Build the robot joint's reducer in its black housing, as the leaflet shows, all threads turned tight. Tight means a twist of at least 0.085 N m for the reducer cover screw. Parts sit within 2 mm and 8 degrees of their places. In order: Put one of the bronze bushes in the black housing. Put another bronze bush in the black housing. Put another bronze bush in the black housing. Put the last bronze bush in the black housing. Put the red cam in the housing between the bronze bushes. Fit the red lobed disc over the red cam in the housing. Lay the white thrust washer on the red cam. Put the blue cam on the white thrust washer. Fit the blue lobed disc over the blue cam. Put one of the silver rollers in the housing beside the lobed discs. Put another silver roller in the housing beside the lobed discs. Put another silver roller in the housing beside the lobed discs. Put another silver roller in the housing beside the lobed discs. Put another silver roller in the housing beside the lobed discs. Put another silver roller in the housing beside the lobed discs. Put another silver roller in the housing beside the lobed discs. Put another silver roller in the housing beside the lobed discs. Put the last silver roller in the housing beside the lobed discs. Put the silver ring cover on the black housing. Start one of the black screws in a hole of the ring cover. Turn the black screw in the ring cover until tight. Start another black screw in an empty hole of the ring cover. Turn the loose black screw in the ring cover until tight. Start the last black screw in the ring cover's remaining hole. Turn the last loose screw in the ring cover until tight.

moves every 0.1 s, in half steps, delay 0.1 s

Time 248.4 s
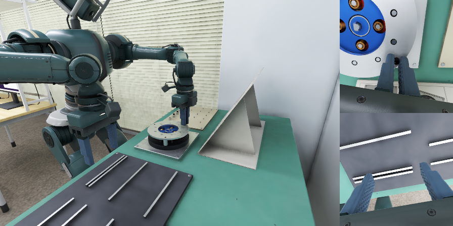C521 R453569353500600500454500411070e379507337 L511580422499600500572501569008e506515496

L500500500500524500506e500490498
L500500500500440500500
L498500500500394500500
L500500500500384500500
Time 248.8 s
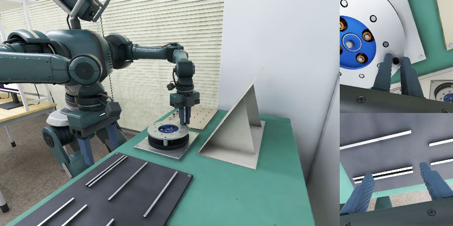C521 R453569353500600500454500411070e379507337 L511580422499600500590500544014e506513496

L500500500500384500500
L500500500500384500500
L500500500500386500500
L500500500500386500500
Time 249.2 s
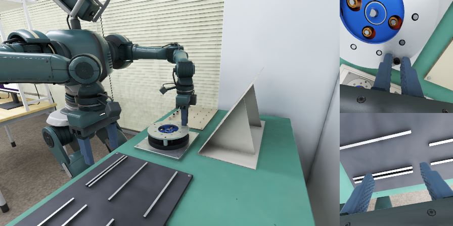C521 R453569353500600500454500411070e379507337 L511580422499600500528500596014e506514496

L500500500500384500500
L500500500500384500500
L500500500500384500500
L500500500500384500500
